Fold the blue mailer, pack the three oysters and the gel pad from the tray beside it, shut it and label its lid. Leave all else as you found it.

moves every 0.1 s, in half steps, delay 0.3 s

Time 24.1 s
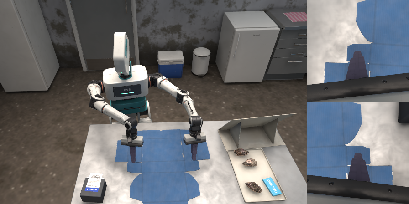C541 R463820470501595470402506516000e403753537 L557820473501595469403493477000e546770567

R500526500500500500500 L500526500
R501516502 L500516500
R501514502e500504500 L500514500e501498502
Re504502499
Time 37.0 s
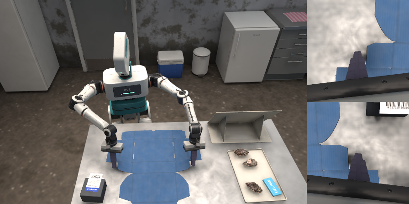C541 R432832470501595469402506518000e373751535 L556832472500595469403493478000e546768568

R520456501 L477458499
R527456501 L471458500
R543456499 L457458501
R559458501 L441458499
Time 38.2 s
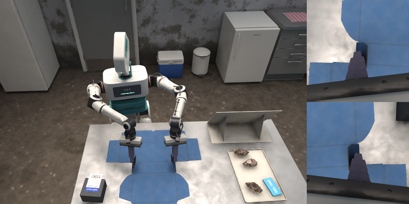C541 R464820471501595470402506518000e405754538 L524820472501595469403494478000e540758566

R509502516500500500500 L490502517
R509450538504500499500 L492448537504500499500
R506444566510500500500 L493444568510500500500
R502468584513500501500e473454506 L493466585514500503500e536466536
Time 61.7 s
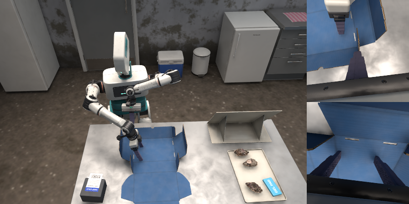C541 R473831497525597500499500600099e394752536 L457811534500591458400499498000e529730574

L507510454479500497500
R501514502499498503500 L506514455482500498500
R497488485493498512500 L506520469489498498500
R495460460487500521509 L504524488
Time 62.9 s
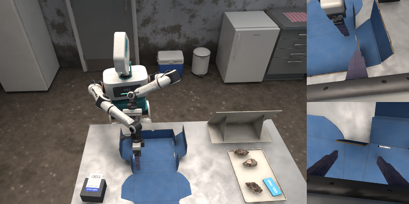C541 R470824471501596474498526596118e415756541 L459811520501578437400499497000e527730574

hold
hold
R502502499
R502504499
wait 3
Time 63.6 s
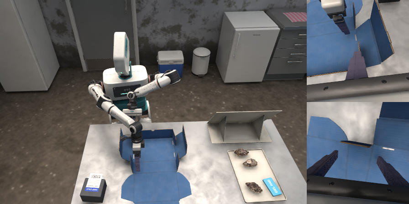C541 R470824471501596472497528596118e415756541 L459811520501578437400499497000e527730574

R474502491500498500496
R451502485500496500488
R446502488
R458506499501498502482
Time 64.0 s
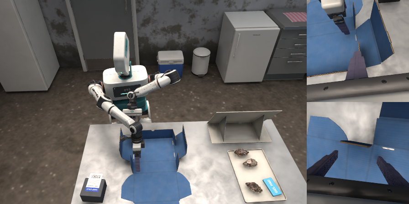C541 R468825470501596472497528596118e413755540 L459811520501578437400499497000e527730574

R476508504501500502500
R492508506
R500508510
R499508513
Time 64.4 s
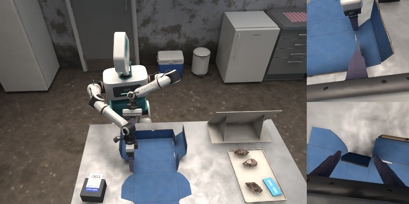C541 R459825469502596472495528596100e403751538 L459811520501578437400499497000e527730574

R500498517504500499500
R500486524510500500500
R503478529513500501500
R501474530516498501500
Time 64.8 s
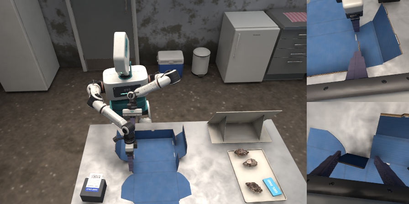C541 R459825472502596474496526596101e401749538 L459811520501578437400499497000e527730574

R503472532517498500500
R500470529516500501500 L501516504
R500472536518500502500
R502478542520500501492
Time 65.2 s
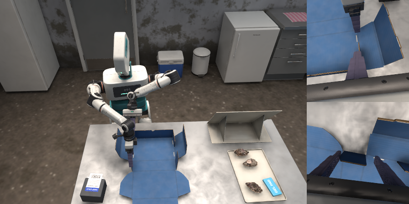C541 R459819477501598483495517598101e402748539 L459812520501578438400499497000e527730573

R504484541520500501500
R505488543520498501486
R505496543516498501500
R505504543508500502495
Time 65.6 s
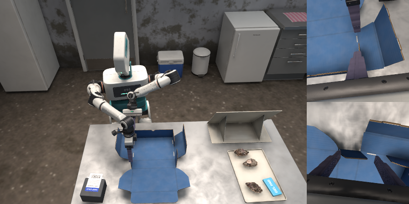C541 R458813483501600493496507600096e404747540 L459812521501579438400499497000e527730573

R506512544
R504518545507500500496
R503524547
R501530543
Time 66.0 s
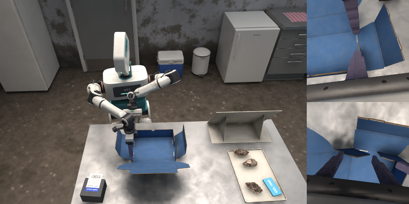C541 R459810491500600497496503600085e401744540 L459812521501579438400500497000e527730573

R501540533511498502500
R499546523
R499546513513498501500
hold
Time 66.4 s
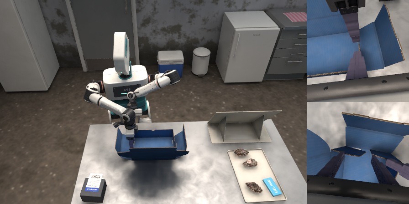C541 R460811498500600496496504600081e397740541 L459812521501578438400500497000e527730573

hold
R496540508511500502495
R495538518511500502494
R496538519
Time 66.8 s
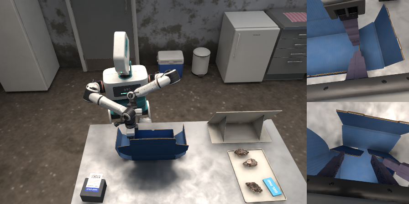C541 R460811500501600497495503600080e396740541 L459812521501578438400500497000e527730573

R497536517
R497530509
hold
R497526499
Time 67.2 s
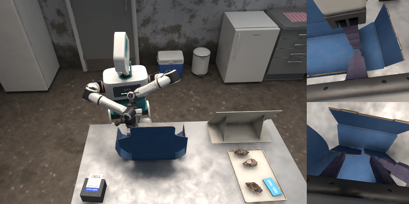C541 R460813504500600498495502600073e395739541 L459812521501578438400499497000e527730573

hold
hold
hold
L518488519512500499500
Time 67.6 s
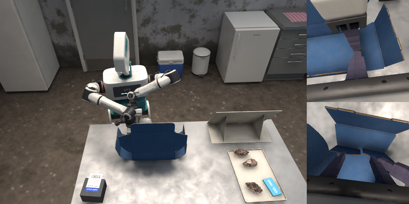C541 R460813505500600499495501600073e395739541 L459812521501578438400499497000e527730573

L538462535519500499510
L563448525515498504508
L582456507511494505514e583502557
L603466490507488507500e586514562
L613472481505486507512e587528564
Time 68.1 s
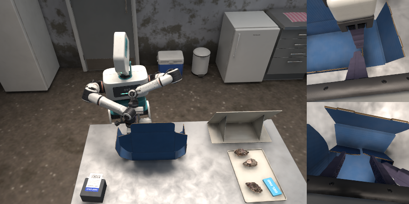C541 R460813505500600499495501600073e395739541 L464806525501583444400499497000e537729580

L620474476503486508500e582538563
L618474475503484508516e572538562
L617474476503484508500e559538559
L617474476502484506508e549538554
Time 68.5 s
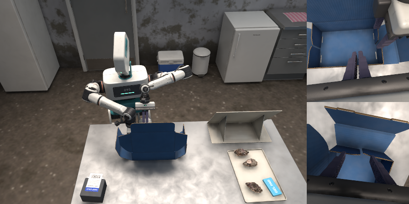C541 R460813505500600500495500600073e395739541 L487798524500585448401494489022e556735594

L618476475502484506500e540536548
L617480473501486509507e533534545
L616486471495484518500
L614492468490480528508
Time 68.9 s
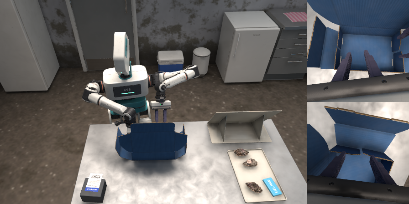C541 R460813505500600500495500600073e395739541 L513792519501586449403488478038e567743606

L613500464488480535500
L611504460484480537507
L607510458484478537500
L597518461486480536500e510532522
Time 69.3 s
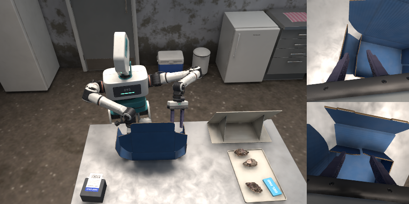C541 R460813505500600500495500600073e395739541 L538789513492583445411470467053e574755617

L568546461488486525500e506524513
L536574464492492513500
L504598463498496504500
L482606466500498500503
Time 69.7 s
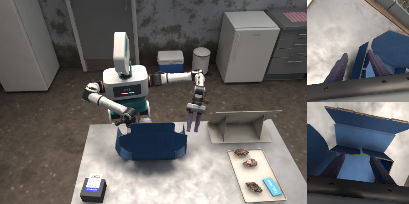C541 R460813505500600500495500600073e395739541 L561794504479572434429442460060e577763622

L438576477
L404538491e496490483
L400514496
L414506498
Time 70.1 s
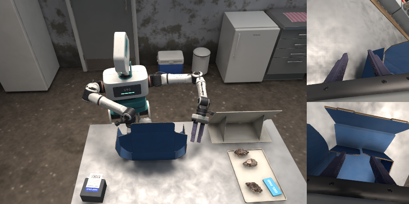C541 R460813505500600500495500600073e395739541 L560812498478571433431440459060e577766618

L428498498
L434488496
L439492496501504497500
L441504495498506489497
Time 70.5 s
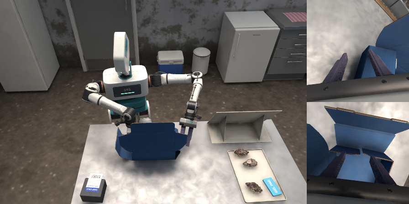C541 R460813505500600500495500600073e395739541 L540814498479570432431440459063e576763614

L454514490492516471500e487478470
L475526485488524455491e487480470
L489536483486528447500e487488470
L493544483486530444491
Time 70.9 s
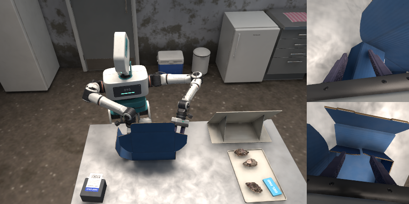C541 R460813505500600500495500600073e395739541 L527812497481570431426443463063e574759609

L498550482488528447500
L497550485492526452488
L505540487495520465500
L505528489499514477484e498518487
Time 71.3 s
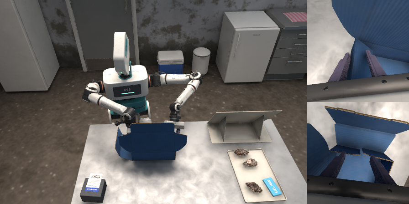C541 R460813505500600500496500600073e395740541 L525818494495567426404476485046e571758603

L513516494499506488500e504518499
L514508495501500497490e506512505
L517504496502498499490e503506505
L517502496502498499490e501498504
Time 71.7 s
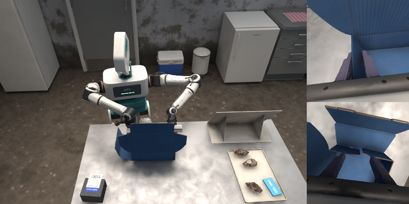C541 R460813504500600500496500600073e395739541 L526823493501563423400499499023e571760600

L517500496502498499491e501498504
L514500495502496499492
L514500495500496500492
L511500495500498500494
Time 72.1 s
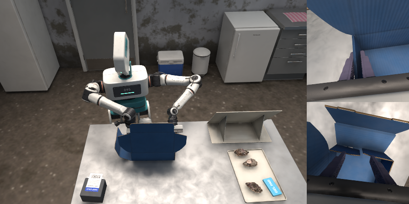C541 R460813504500600500496500600073e395740541 L527824493500564423400500500015e571761601

L509500496499498498494
L509500496499496498495
L509500496500496500495
hold
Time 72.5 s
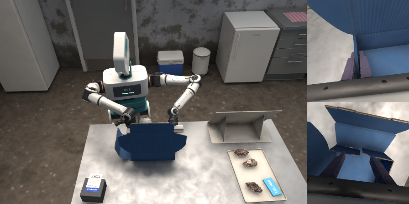C541 R460813504500600500496500600073e395740541 L528824493500564423400499499010e571761602

hold
hold
hold
hold
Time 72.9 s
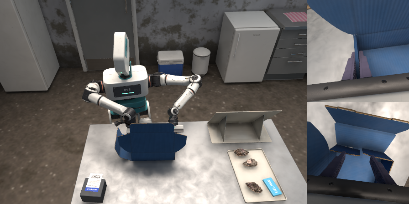C541 R460813504500600500496500600073e395740541 L528824493500564423400499499009e571761602

L508508497490498500508
L508516497481498501500
L508526497480496499500
L507540500488496501500
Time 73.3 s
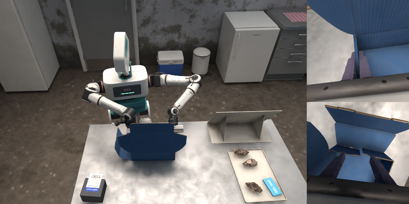C541 R460813504500600500496500600073e395740541 L528824493500564423400500499008e572761602

L507550500493496500500
L507556500494498499500
L507552500
L508550502495496506508
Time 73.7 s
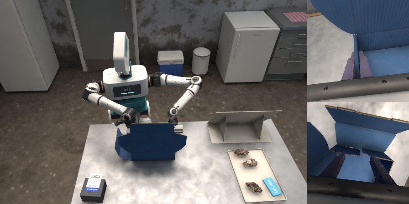C541 R460813504500600500496500600073e395740541 L528824492501556417400500499009e573766603

L507534503
L507518503498496508500e502508506
L506512501e502504506
L506510498494498499508e502512503
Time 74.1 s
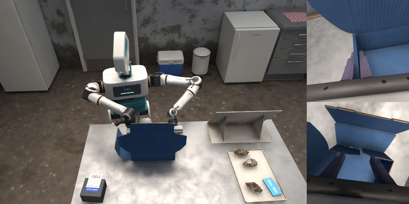C541 R460813504500600500496500600073e395740541 L528825492501556417400501499010e573766603

hold
hold
hold
hold
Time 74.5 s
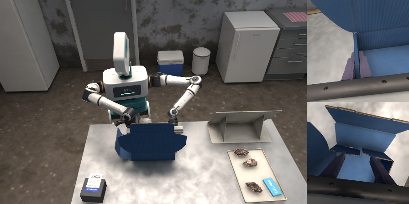C541 R460813504500600500496500600073e395740541 L528825493501557418400499499009e573765603

L506524498492498498500
L506538498
L506552498490498500500
L507564500
L507568503
L507566503498494511508
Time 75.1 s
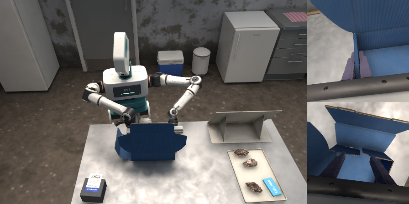C541 R460813504500600500496500600073e395740541 L528825492501556417400501499010e573765603

L507542503
L507520503502494513500
L507512503499496506508
hold
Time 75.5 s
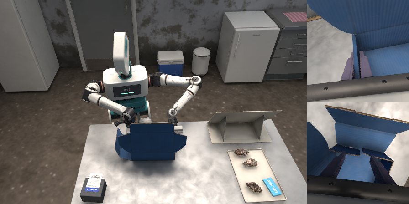C541 R460813504500600500496500600074e395740541 L528825492502554416400504500011e573766603

L506508498
hold
L506508498494498499508
hold
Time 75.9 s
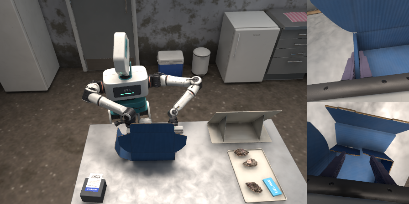C541 R460813504500600500496500600073e395740541 L528825492501556417400500499009e573766604

hold
R493490500504504499500
R485454503500504500483e487472509
R482420505493494500500e477450523
R475410510486482500478
R448432506479470505500
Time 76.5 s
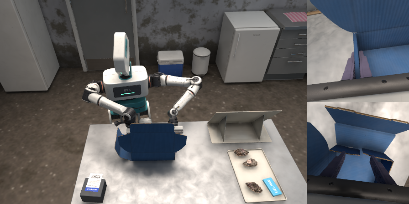C541 R458811504500600500497500600074e393737542 L528825492501556417400500499009e573766604

R420458499474460508503
R396484493473456511500
R384500490472454512509
R383510485470454513500e378500537
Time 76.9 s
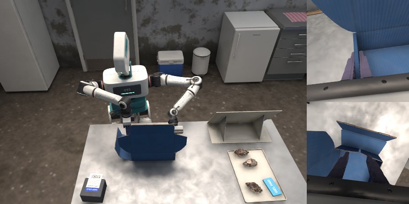C541 R449794506499599487480513597052e380726549 L528825492501556417400500499009e573766604

R395520485469456511500e383512541
R427546478465460505500
R458572471459464497500
R485582471460468491500
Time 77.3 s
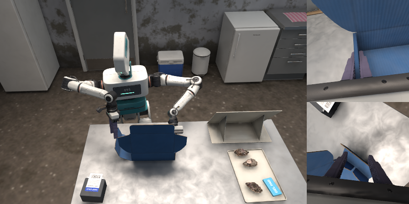C541 R425794503500593463447531579061e352726557 L528825492501556417400500499009e573766604

R502582474463472489500
R520570479470478489500e471570479
R551540489484488494500e518540459
R574514495
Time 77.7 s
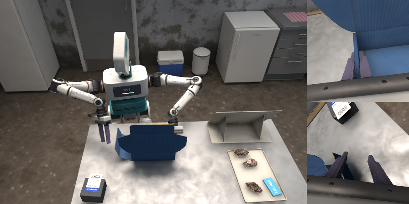C541 R417809497516578440431553550061e335739559 L528825492501556417400500499009e573765604

R584506498
R579508499
R578506500
R570502500e572488475
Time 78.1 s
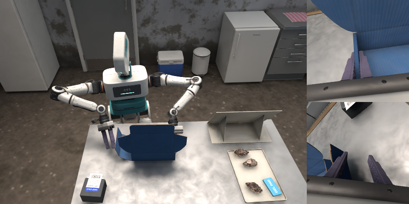C541 R431817496523571433430560539061e345743549 L528825492501556417400500499009e573765604

R552496501
R540494502
R544488501
R553486500502498503500
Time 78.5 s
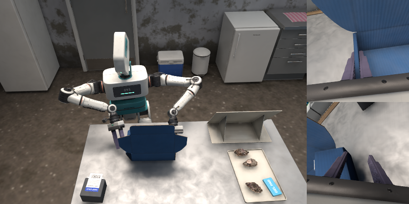C541 R445815496524569432431561539062e359740543 L528825493502556417400500498009e573766603

R559492498499496506500
R557508498497490517500
R540518492489480534500 L502510499
R520528486485474549492e578486505
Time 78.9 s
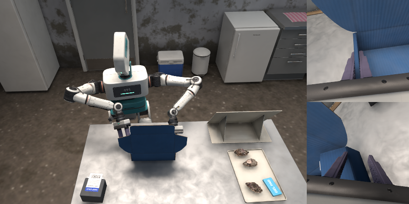C541 R454812495522570433430560539061e370739542 L528825493502556417400500498009e573766604

R509538484483472557500
R503540483485472556484
R499544484487472552500
R495538486488476547476
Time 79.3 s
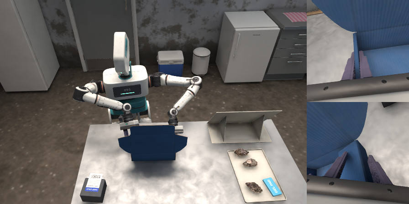C541 R462817493512569428409536520062e387736542 L528825493502556417400500498009e573766604

R492526491492484534500
R490514492497490521485
R484504494500496510500
R485498496499500503490
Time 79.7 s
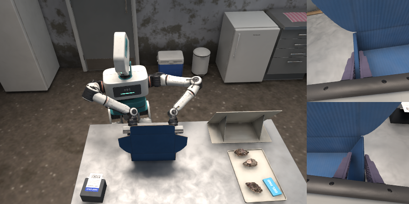C541 R461824491502564424400504501035e398738543 L528825493502556417400500498009e573766604

R482494495500502500490
R487492495500504500491
R489494495498504501492
R494496495498502501493
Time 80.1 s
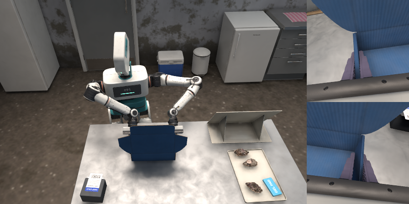C541 R459825491502565424400500498016e397737543 L528825492501556417400500498009e573766603

R494496495499502498494
R497496495499504498495
R497496495498504501495
R497496495498502501495
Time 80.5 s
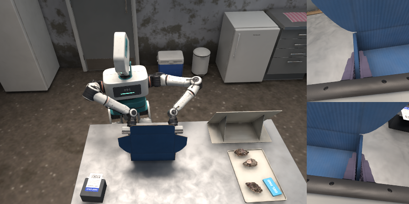C541 R458824491501565424400500498010e396737543 L528825492501556417400500498009e573766603

hold
R497498495499502498500
hold
hold
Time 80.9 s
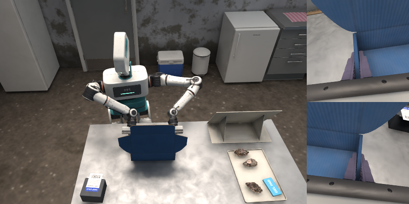C541 R458824491501565424400499498008e396737543 L528825492501556417400500498009e573766603

hold
R498504497489504498508
R496512498480502499500
R498520497478502500500
